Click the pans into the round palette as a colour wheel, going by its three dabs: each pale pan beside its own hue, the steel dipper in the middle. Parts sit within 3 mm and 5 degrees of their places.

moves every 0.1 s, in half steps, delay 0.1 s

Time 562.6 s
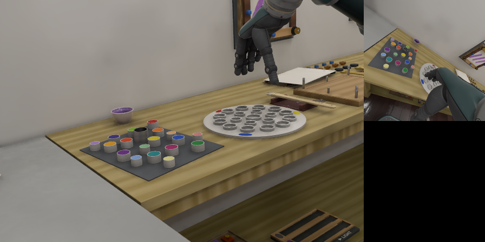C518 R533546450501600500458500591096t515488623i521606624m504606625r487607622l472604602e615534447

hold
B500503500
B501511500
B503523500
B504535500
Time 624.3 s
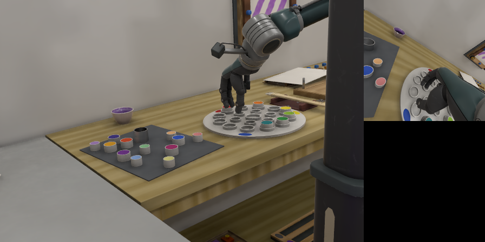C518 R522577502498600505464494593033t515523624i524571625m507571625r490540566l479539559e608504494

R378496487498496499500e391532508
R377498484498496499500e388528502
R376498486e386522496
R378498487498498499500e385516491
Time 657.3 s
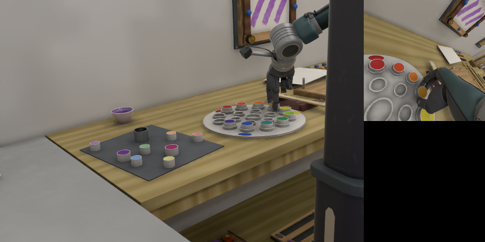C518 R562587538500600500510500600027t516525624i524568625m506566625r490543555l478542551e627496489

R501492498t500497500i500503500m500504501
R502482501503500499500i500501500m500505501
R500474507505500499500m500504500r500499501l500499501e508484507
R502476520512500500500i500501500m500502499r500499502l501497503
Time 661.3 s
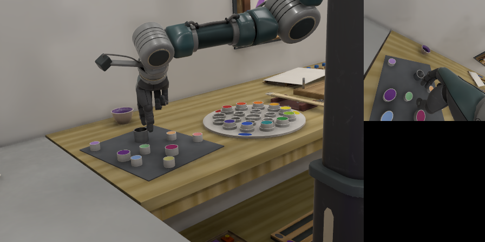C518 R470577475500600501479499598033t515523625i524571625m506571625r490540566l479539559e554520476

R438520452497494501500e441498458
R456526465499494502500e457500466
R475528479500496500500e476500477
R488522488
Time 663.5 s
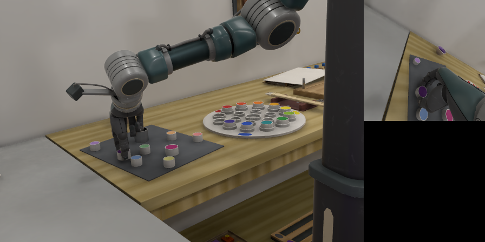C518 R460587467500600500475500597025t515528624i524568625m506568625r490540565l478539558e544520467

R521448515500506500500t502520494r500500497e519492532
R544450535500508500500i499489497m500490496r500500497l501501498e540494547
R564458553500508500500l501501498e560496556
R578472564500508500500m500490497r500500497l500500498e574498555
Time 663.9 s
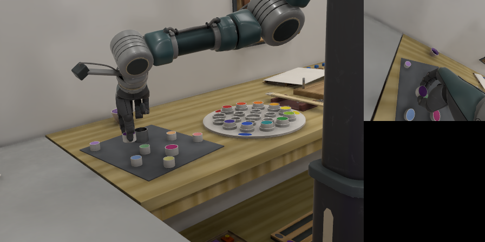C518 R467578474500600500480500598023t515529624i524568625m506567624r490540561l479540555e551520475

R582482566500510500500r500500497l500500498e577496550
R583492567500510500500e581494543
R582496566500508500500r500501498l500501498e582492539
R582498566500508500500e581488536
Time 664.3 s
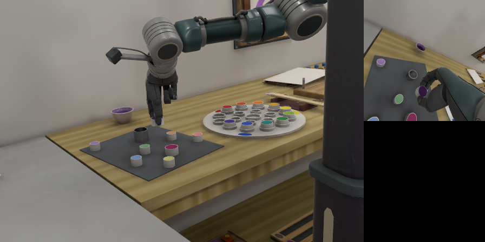C518 R484575487500600500486500599023t515529624i525567625m506567625r490540558l479540553e567518484

R582500566500508500500e579486532
R581502568501510498500r499501498l500501499e579482528
R581502568501510498500e576480524
R580506565501508498500e577478519
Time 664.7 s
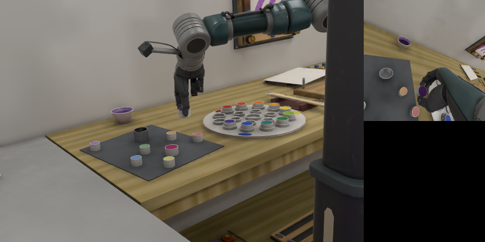C518 R500575501500600500492500600023t515529624i525567625m506567625r490541557l478541551e583515490

R578508564500508500500r500502499e574476516
R574514560500508500500e566478511
R565520554500510500500e557482506
R550528541500508500500e537490501
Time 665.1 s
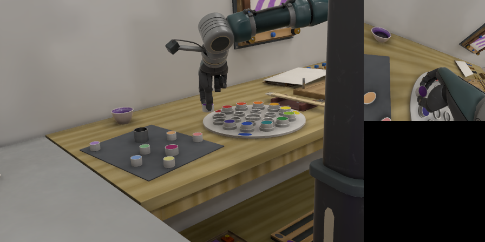C518 R514577512500600500497500600023t515529624i525567625m506567625r490543556l478542551e594512492

R532528525500506500500
R516526509
R503520502
R500512500
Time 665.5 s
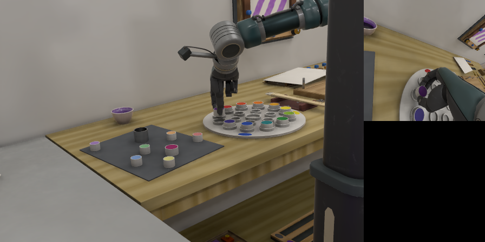C518 R520583517500600499500501600023t515529624i525567625m506567625r490543556l478542551e599511491

R499506497
hold
R499500497t503519494
hold
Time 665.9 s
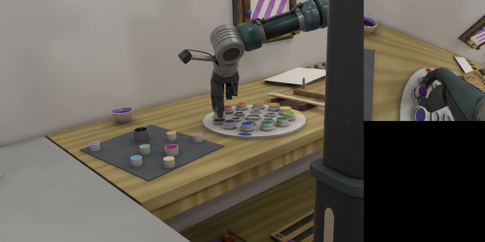C518 R520584518500600499500501600023t515529624i525567625m506567625r490543556l478542551e599511491

hold
R500504496
R500512493
R500516493
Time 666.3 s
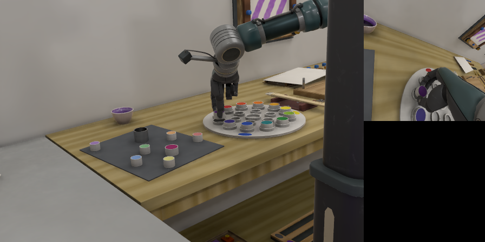C518 R520585517500600499500501600023t516529624i525567625m506567625r490543556l478542551e599512490

R499516497t502515496i498492498m499493497
R501512498t500505499i499497499m500497499
R499508497t500499500i500501500m500501500
Rt500499500
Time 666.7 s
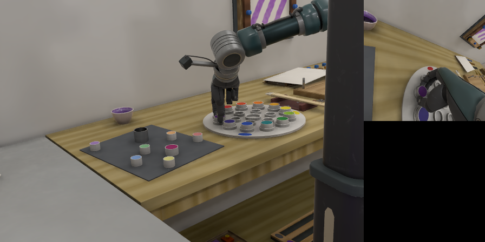C518 R520588517500600500500500600025t516527624i524568625m506567625r490543556l478542551e599513490

R499500497t500499500i500502500m500502500
R499498497t500498500i500503500m500503500
R498492499t500498500i500503500m500504500
R499482502504502500500
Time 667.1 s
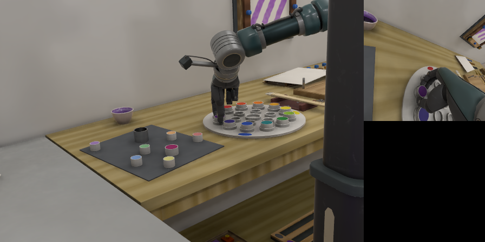C518 R520587517500600499500501600030t516525624i524571625m506570625r490543556l478542551e599512490

R500472507507502500500t500497500i500500501r500499502l501498502
R501478522512500500500t499498500i500499500r500498506l501497503
R502488536514500499500t499498500m500500501r500499504l500498505
R502510529512500500500i499500500r500497504e494496506
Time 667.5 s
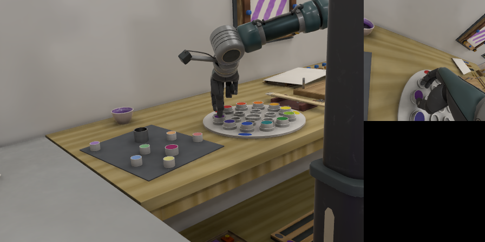C518 R521584522500600506501494600033t516523624i524571625m506572625r490541560l479539554e599512490

R500524512r500498504l500499503
R503532499l501500502
R508540498l501500502
R507540500r500500502
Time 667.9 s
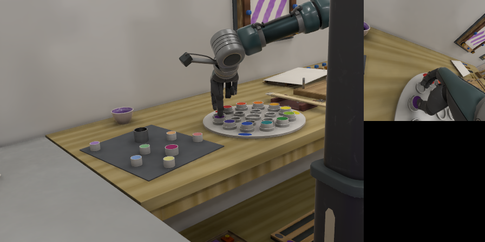C518 R520585523499600508501492600034t513522623i523572626m506572626r490539564l479538557e598511491

R509540501r500501501l500500501
Rt503498502r500501501l500500501
hold
hold
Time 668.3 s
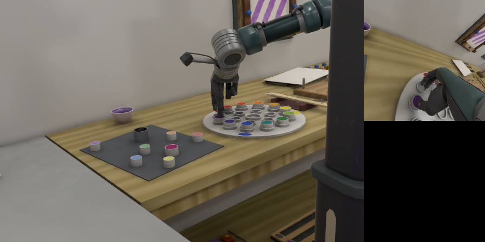C518 R520585523498600507500493600034t514523623i523572626m506572626r490540565l479539559e599511491

R509516501t503498503
R505494499503500495500t502499502i500499500m500499500r500500501l500500501
R497474489505494496500t500500501i500497499m500497499
R482460471504484498500i500499500m500499500e506488510
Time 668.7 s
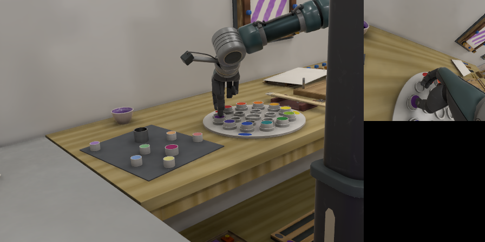C518 R521583523500600507499493600034t516522625i523571625m506571625r490540566l479539560e600511491

R466458443501478498500e495492509
R451468421498478499500e480502502
R441482403497478498500e467516492
R436490400496478500500e458520489
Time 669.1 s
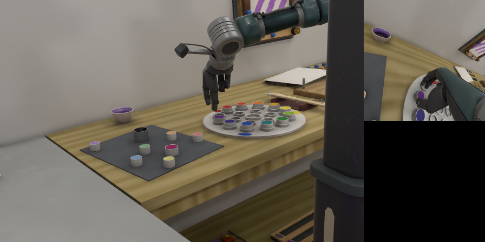C518 R514577512500600506486494599032t516523625i523570626m506570625r490540566l478539560e598510492

R435496397496476500500e451524485
R435498397496476500500e447524483
R434502394497476498500e441526477
R437506398497478498500e439526474
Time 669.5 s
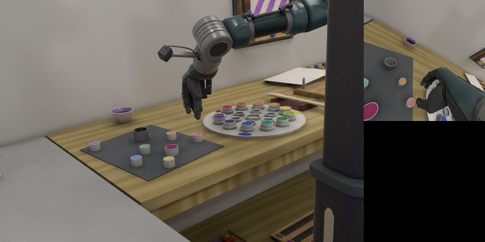C518 R501576492499600503470497595032t516523625i523570626m506570625r490540566l478539560e589515489

R441514407496478500500e445522475
R450520420496478500500e455516478
R463524441497480501500
R475526460498484499500
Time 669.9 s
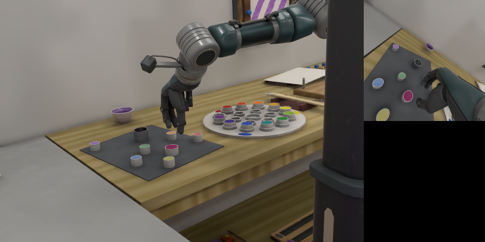C518 R489580473500600500455500589032t516523625i523570626m506570625r490540566l478539560e576520483

R489524480498490499500
R494518490
R499512497
R499506497
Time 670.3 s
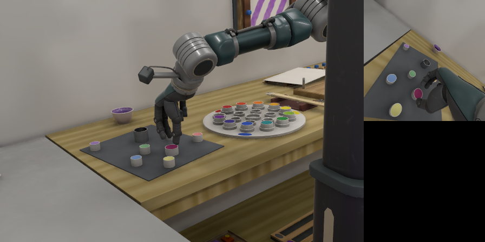C518 R487584471500600499451501587032t516523625i523570626m506570625r490540566l478539560e575521482

hold
hold
R499510497
R501520498
R500526496
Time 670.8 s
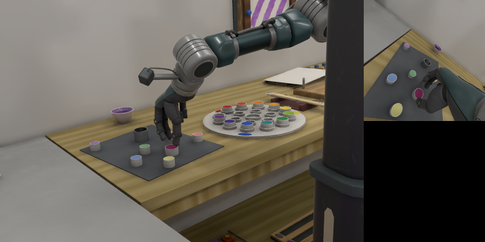C518 R488585471500600499451501587032t516523625i523570626m506570625r490540566l478539560e575521481

R499524497t499504500i500497500m500497500
R499518497t499506500i500495500m500495500
R498510499i500494500m500495500
R499502497t500505498i500498499m500498499
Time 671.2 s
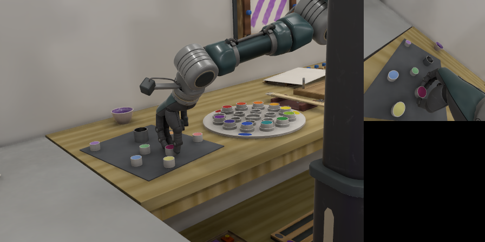C518 R488589471500600499451501587027t515526625i524568626m506567626r490540566l478539560e575522480

R499498497t502513496i499495498m500496498r500500498l500501498
R499488497t502521493i499491497m500493496r500500497l501500497
R500474500t502521493i499489497m500491496l501501497e499492513
R505458507502498501500t502520494r500500497l501501497e506484525
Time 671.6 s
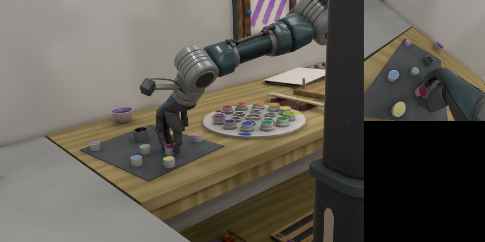C518 R488588471500600499451501587024t515529624i524568625m506567625r490540564l479539558e575522481

R513448521r500500497
R527450546500496500500l500500498
R539458572i498489497r500500497l500500498
R549472587500496500500e564456549
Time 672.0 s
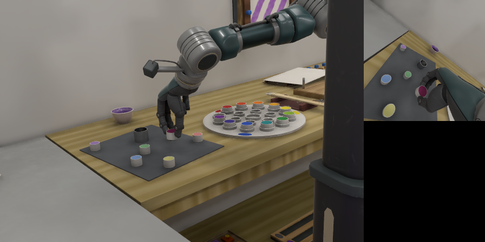C518 R491579477500600500449500586023t515529624i524567625m506567625r490540561l479540555e582516488

R551482590r500500497l500501498e566452546
R550490592500496500500
R550494592
R550500592501496498500t503519494r499501498l500501498
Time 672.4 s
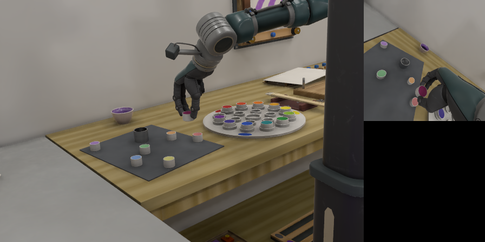C518 R502575496500600499447500585023t515529624i524568625m506567625r491540558l479541553e595507496

R550502592e555456521
R551506590500496500500e549456519
R551508590r500502499e545460515
R548514584502496501500e536470510
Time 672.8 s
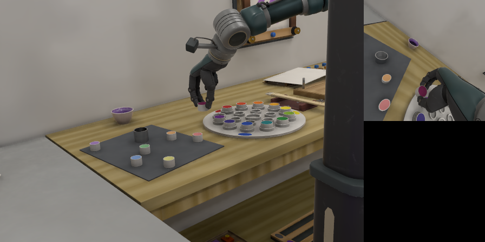C518 R512576514500600499445501584023t515529624i524568625m506567624r490541556l478542551e605499499

R542518575
R530526555500498500500
R518528536500498500500
R508526514
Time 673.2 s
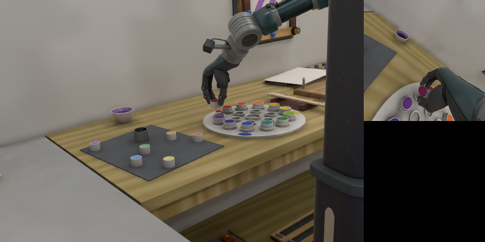C518 R520580529500600499444500583023t515529624i524568625m506567624r490542556l478542551e608496500

R502520504
R499510497
R499506497
hold
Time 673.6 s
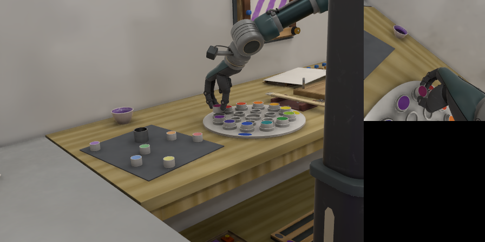C518 R521584530500600500443500582023t515529624i524568625m506567624r490542556l478542551e608498499

hold
hold
R502500497
R502502497
R504506498
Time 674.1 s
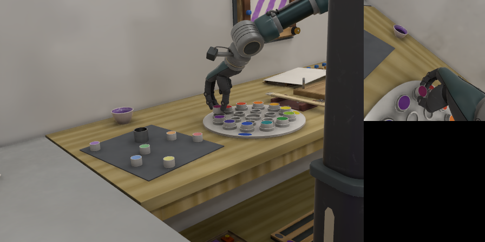C518 R521584530500600500443500582023t515529624i524568625m506567624r490542556l478542551e608498499

R501510498
R499514497
R498514496t502515496i498491498m500494498
R499510497t501505499i499497499m500498499
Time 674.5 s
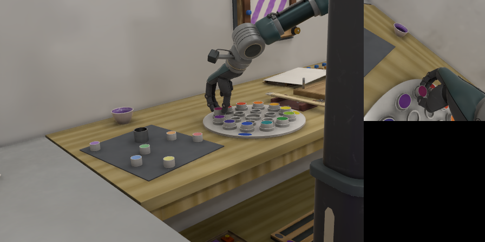C518 R521587530500600500443500582023t515529624i524568625m506567624r490542556l478542551e607499498

R499506497t500499500i500501500m500501500
Rt500499500i500501500m500501500
Rt500498500i500502500m500502500
R499498497t500498500i500502500m500503500
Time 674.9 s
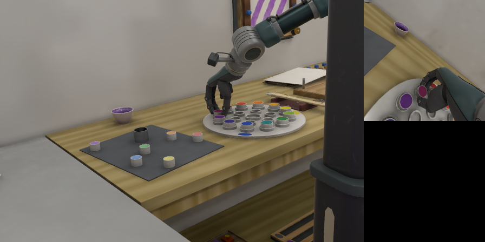C518 R521588530500600500443500582027t515527624i524569625m506568625r490542556l478542551e607500498

R498492499t500498500i500503500m500503500
R497480501502500501500i500502500m500503500
R494472506505500503500t500498500i500501500m500501500r500498502l500499501
R487478518510500506500t500498500i500499500r500498506l501498505e500494504
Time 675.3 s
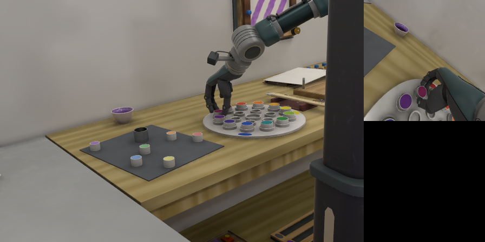C518 R521586530500600500443500582031t515525624i524572625m506571624r490542556l478542551e607499498

R480490530514500508500t500498500m500500501r500500505l500499504
R483508525t500498500r500500504l501498504
R493524512r500500502l501498503
R499532502r500500502l501499503
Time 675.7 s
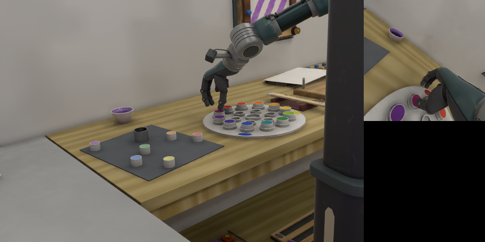C518 R518584536495600507443492582035t515522624i524571625m506571625r490541561l479539556e606500499

R504542500r500500502
R506544501t501502501r500500502
Rr500500502l500500501
Rt502502502l500500501
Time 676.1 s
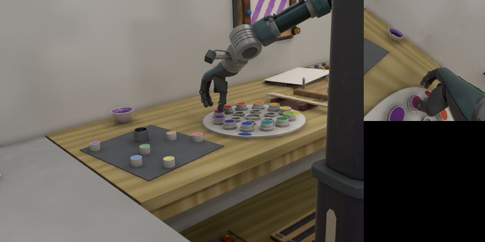C518 R518585536495600506443493582035t514521623i524571625m506571625r490541564l479539558e605500499

Rr500499501
Rt502503502
R506528497t502504502
R506508497
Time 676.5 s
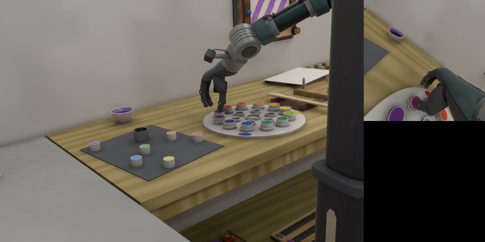C518 R518585536496600505443494582036t514520624i524571625m506571625r490540565l479539559e605499499

R502486492t501504500i500497500m500496500r500500501l500500501
R495466481503498502500t500505499m500497500e518488501
R485456454502496501500t500512497i499493499m500493498r500501499l500500499e512486503
R479462425499496497500t499501500i500499500m500499500r500501500l501500500e504494500
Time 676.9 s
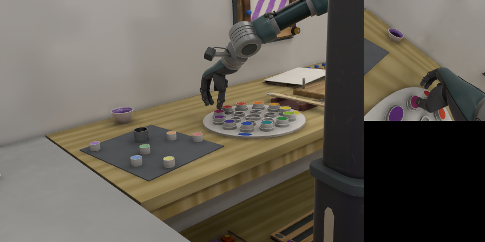C518 R517581534496600505443493582027t516526625i524568625m506568625r490540566l479539560e607497500

R471476402498496496500e495512493
R466486392497494498500r500500501l500500501e484522491
R463496388497494498500e478528487
R463502388497496498500e470534485
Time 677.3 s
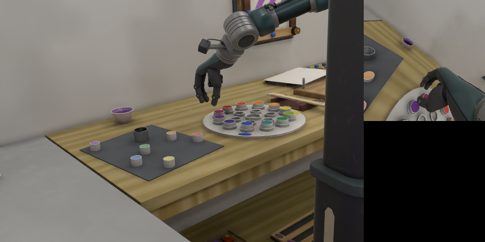C518 R512576515497600503440496580026t515527625i524568625m506567625r490541566l479539560e605501498

R465508394498496496500e464536482
R469514403498496496500e465536480
R475522423497496498500e469530482
R483528446497496498500e477526484
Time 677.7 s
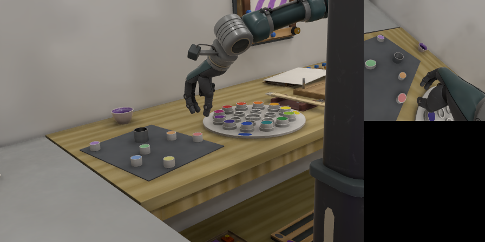C518 R505578495499600502438498578026t515526625i524568625m506568625r490541566l479539560e598508494

R490528469
R496524484498498499500
R498516492
R499510497
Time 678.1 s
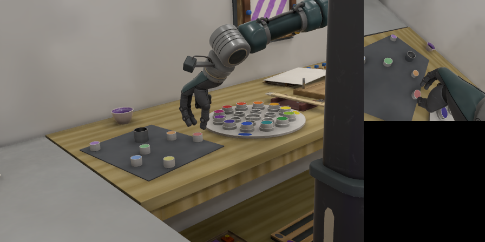C518 R504583489500600500436500577026t515526625i524568625m506568625r490541566l479539560e596511492

R498504499
hold
hold
hold
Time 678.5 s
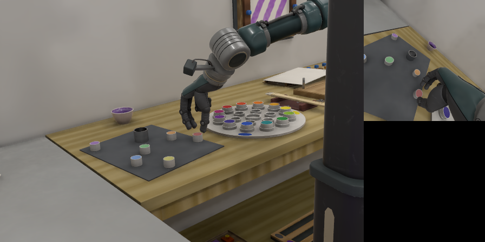C518 R503584490500600500436500577026t515526625i524568625m506568625r490541566l479539560e596511492

R500508496
R502518497
R503526495
R501524498t500505500i500498500m500497500
R499518497t500506500i500495500m500495500
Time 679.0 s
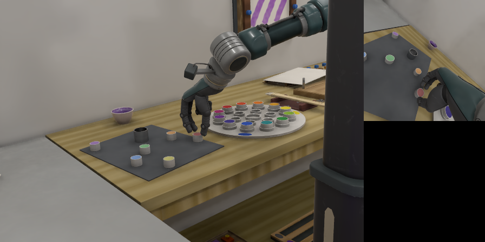C518 R504588489500600500436500577026t515526625i524568625m506568625r490541566l479539560e596513490

Rm500495500
Rt500502500i500495500m500496500
R499498497t501509497i499498499m500497498r500500499l500500499
R499488497t502518494i499494498m499494497r500500497l501500497
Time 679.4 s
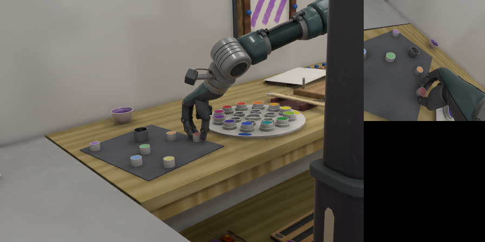C518 R504589489500600500436500577019t515529625i524564626m506564626r490541566l479539560e596513490

R501474498500502500500t502523492i498492497m499491496
R506456506500514500500i498490497r500500497e505486512
R513446517500528500500i498489497m500490496r500500497l501500497
R528448539501536498500
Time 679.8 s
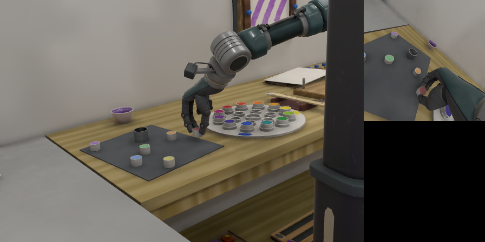C518 R504585490500600499439500579017t515533624i524565625m506564625r490540563l479539557e596512491

R543460557501538498500m500490496r500500497
R554472573500538500500r500500497l500500498
R557484577500538500500e537478508
R559494578500538500500r499501497l500501498e533478508
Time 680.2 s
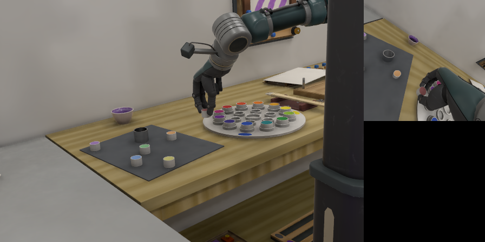C518 R514576502500600500464500593017t515532624i524565625m506564625r491540559l479539554e604508492

R557498577501538498500e528482507
R557502577501538498500e526486503
R557506577500538500500r500501499l500501499e521486503
R554512573500538500500
